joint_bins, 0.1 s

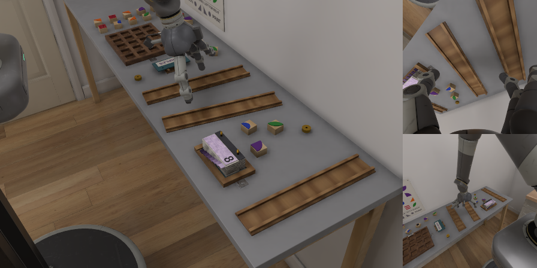R joints -18 37 -7 116 -22 20 -33, 583 66 106, 20 -12 -97, 56 83 2, 138, tips 0 -82 175, 30 124 157, 0 80 179, -30 122 159. Torso joints 886. Camera 297 -844 723, 23 72 -66, 93 -36 -7

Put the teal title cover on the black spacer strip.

120 131 127 120 133 140 139 232 128 128 128 128 128 128 128 128 128 128 128 128 128
